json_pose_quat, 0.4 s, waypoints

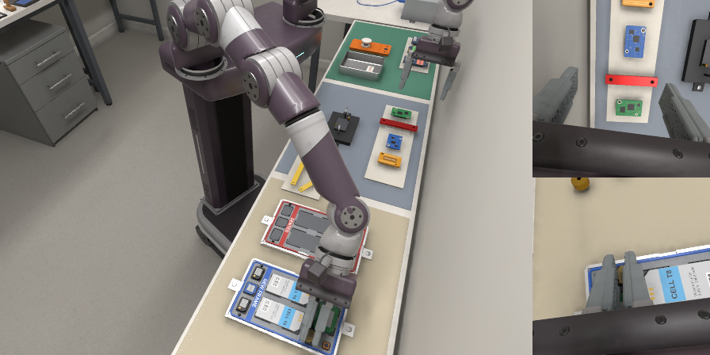R 649 -415 893, 29 -66 -70, -91 -41 0, 11. L 456 219 1012, 9 -24 -97, -95 -31 -2, 94. Camera 756 -625 1550, -49 46 -74, 69 73 0
{"right": {"position": [0.649, -0.415, 0.893], "rotation": [0.212, 0.772, -0.502, 0.328], "gripper": 0.011}, "left": {"position": [0.456, 0.219, 1.012], "rotation": [0.069, 0.801, -0.585, 0.109], "gripper": 0.094}}

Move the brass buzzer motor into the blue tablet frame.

{"right": {"position": [0.649, -0.415, 0.885], "rotation": [0.210, 0.774, -0.499, 0.329], "gripper": 0.008}, "left": {"position": [0.456, 0.219, 1.013]}}
